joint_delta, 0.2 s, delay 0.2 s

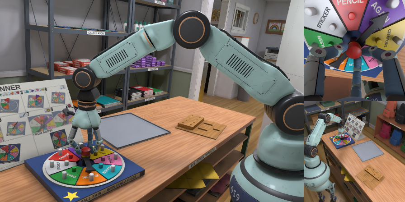R joints 21 47 74 2 54 138, 564 -220 86, -1 0 -100, -94 -35 1, 28, tips 0 -23 146, 12 18 144, -14 17 145. Torso joints 306. Base. Camera 570 582 502, -26 -93 -27, -97 24 10

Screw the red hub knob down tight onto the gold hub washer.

R500501499500499500504t500497500i502501500m497500500 B500500500
